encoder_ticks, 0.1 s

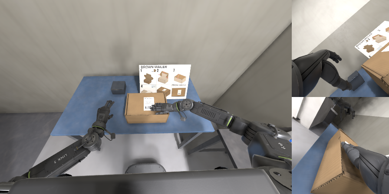R joints 40 50 -69 94 100 -35 -58, 461 -130 99, 7 21 -98, 28 93 22, 26, tips 46 87 62, 23 121 80, 10 130 83, -15 123 80, -34 104 70. L joints -10 53 -37 128 -61 -42 97, 444 190 212, 76 -12 -64, -63 9 -77, 70, tips 12 2 105, 20 -80 105, 5 -81 105, -8 -34 55, -18 -33 50. Torso joints 850. Base. Head -2 51. Camera 127 -2 715, 62 -2 -78, -4 -100 0
2499,2622,1259,3120,3184,1652,1390,26,46,87,62,23,121,80,10,130,83,-15,123,80,-34,104,70,1933,2651,1632,3501,1351,1565,3155,70,12,2,105,20,-80,105,5,-81,105,-8,-34,55,-18,-33,50,850,0,0,2048,2024,2631

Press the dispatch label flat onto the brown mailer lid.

2521,2584,1275,3042,3218,1599,1342,11,47,87,63,22,121,82,9,121,93,-15,122,81,-34,104,71,1936,2650,1632,3499,1354,1566,3153,70,12,2,104,20,-80,105,5,-81,105,-8,-34,55,-18,-33,49,850,0,0,2048,2026,2631
